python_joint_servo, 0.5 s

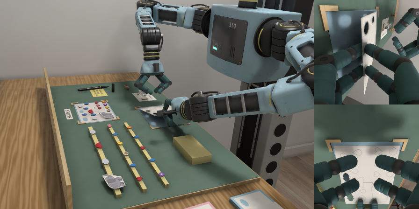R joints 98 55 -108 134 -92 64 77, 337 -103 60, 0 26 -97, -100 -1 0, 20, tips 19 -18 109, 19 18 109, -19 18 109, -19 -18 109. L joints 80 68 -114 126 -34 23 -92, 335 47 56, 0 -90 -43, 0 -43 90, 0, tips 19 4 130, 19 -9 130, -19 -8 130, -19 5 130. Torso joints 632. Base. Camera 737 875 451, -36 -85 -37, -93 37 5
right.servo_j([1.705, 0.967, -1.884, 2.338, -1.600, 1.115, 1.344])
right.gripper.move(0.020)
right.move_thumb(0.019, -0.018, 0.109)
right.move_index(0.019, 0.018, 0.109)
right.move_middle(-0.019, 0.018, 0.109)
right.move_ring(-0.019, -0.018, 0.109)
left.servo_j([1.394, 1.186, -1.993, 2.202, -0.589, 0.410, -1.604])
left.gripper.move(0.000)
left.move_thumb(0.019, 0.004, 0.130)
left.move_index(0.019, -0.009, 0.130)
left.move_middle(-0.019, -0.008, 0.130)
left.move_ring(-0.019, 0.005, 0.130)
torso.move(0.632)
base.move(0.000, 0.000, 0.000)

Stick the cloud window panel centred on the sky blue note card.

right.servo_j([1.615, 0.863, -1.926, 2.280, -1.724, 1.048, 1.417])
left.servo_j([1.779, 1.046, -2.329, 2.260, -0.959, 0.311, -1.103])
left.move_thumb(0.019, -0.001, 0.128)
left.move_index(0.019, -0.002, 0.127)
left.move_middle(-0.019, -0.002, 0.127)
left.move_ring(-0.019, -0.001, 0.127)
